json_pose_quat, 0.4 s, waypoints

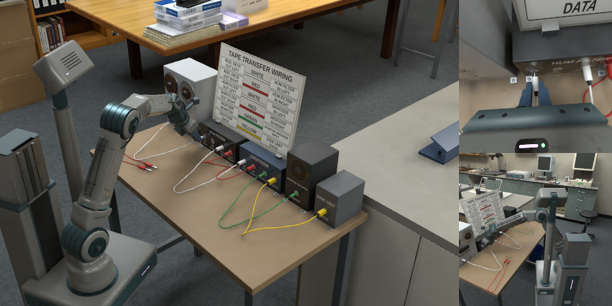R 118 640 57, 23 48 -84, 90 -43 0, 12. Base. Camera 975 -922 1086, -36 77 -53, 91 41 -1
{"arm": {"position": [0.118, 0.640, 0.057], "rotation": [0.149, -0.813, -0.511, -0.237], "gripper": 0.012}, "base": [0.000, 0.000, 0.000]}

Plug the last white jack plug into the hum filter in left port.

{"arm": {"position": [0.124, 0.651, 0.057], "rotation": [0.151, -0.811, -0.512, -0.239], "gripper": 0.000}}
